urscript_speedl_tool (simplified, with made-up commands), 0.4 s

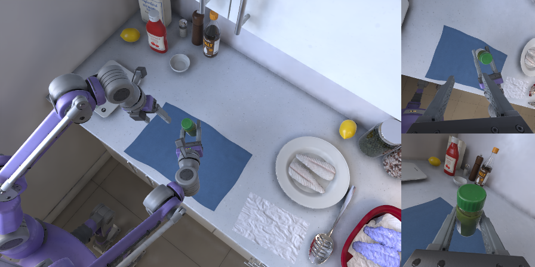R -4 999 429, 3 36 93, 97 -25 6, 42. L -108 867 388, 31 95 5, 95 -30 -12, 60. Camera 1108, 3 93 37, 100 -3 0

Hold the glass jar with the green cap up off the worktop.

right: speedl(in_tool([0.030, -0.126, -0.017, 0.13, 0.06, -0.17]), a=5)
right: rq_move(154)
left: speedl(in_tool([0.005, 0.017, 0.055, 0.13, 0.22, 0.28]), a=5)
left: rq_move(64)
